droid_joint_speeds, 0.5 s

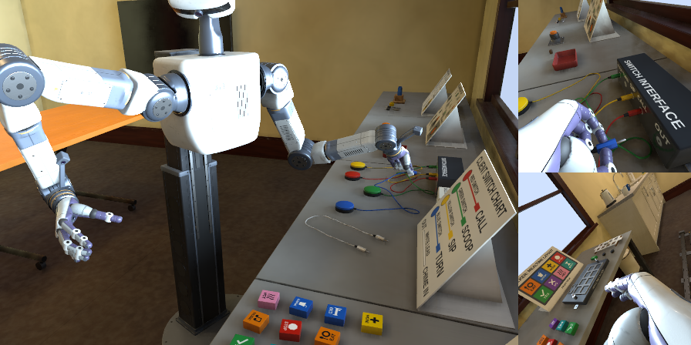R joints -24 111 -88 128 95 98 67, 208 -467 195, 81 50 -31, 52 -86 -5, 96, tips 15 -12 123, 21 106 124, 4 106 125, -13 107 122, -28 104 102. L joints -1 26 23 103 -16 -92 104, 421 608 71, 42 21 -88, 46 -89 0, 1, tips 18 -35 106, 19 -56 108, 7 -44 65, -10 -42 57, -22 -41 52. Torso joints 701. Base. Camera 1021 -786 620, -66 66 -35, 71 70 -3

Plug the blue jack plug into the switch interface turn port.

[0.00, 0.00, 0.00, 0.00, 0.00, 0.00, 0.00, 0.00, 0.000, 0.000, 0.000, 0.000, 0.000, 0.000, 0.000, 0.000, 0.000, 0.000, 0.000, 0.000, 0.000, 0.000, 0.000, -0.12, 0.26, 0.36, -0.44, 0.33, 0.43, -0.24, 1.00, 0.000, -0.009, -0.005, 0.000, 0.009, -0.004, 0.000, -0.002, -0.004, 0.001, -0.001, -0.003, -0.001, 0.000, -0.003, -0.001, 0.000, 0.000, 0.000]
